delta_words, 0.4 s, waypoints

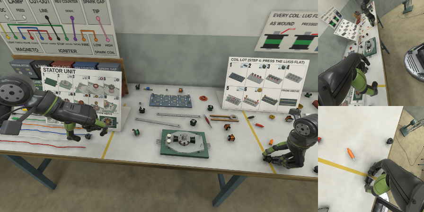R 470 556 307, -47 87 17, 82 50 -27, 35, tips 15 22 124, 24 71 125, 6 73 125, -10 40 66, -21 39 59. L -221 377 277, 0 100 -1, -96 0 -27, 37, tips 15 -11 114, 15 -83 115, 6 -43 74, -10 -40 66, -21 -39 60. Base. Head 6 41. Camera 1382, 0 66 75, 100 0 0

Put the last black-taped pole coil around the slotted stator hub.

R right 0 close 12t500505500i500492500m500493500r500500500l501500499 L right 0 tipaway 0 open 1t500500500i500500500m500500500l500500500 B500500500 E501500
